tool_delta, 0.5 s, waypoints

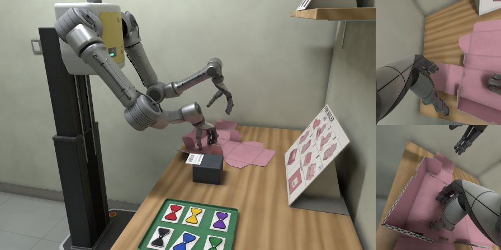R 80 612 1366, 1 100 0, 70 -1 72, 59, tips 12 13 134, 25 88 136, 6 88 136, -11 89 131. L 164 480 1546, -36 93 -9, -90 -37 -22, 104, tips 9 9 133, 25 -112 135, 6 -112 135, -12 -112 131. Base. Camera 1430, 0 35 94, 100 1 0

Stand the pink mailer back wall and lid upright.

R499496519501500501485t502513499i500500499m500502502r500500500 L516490502503493539494t500496501i500503501m500503500r500505500 B500500500
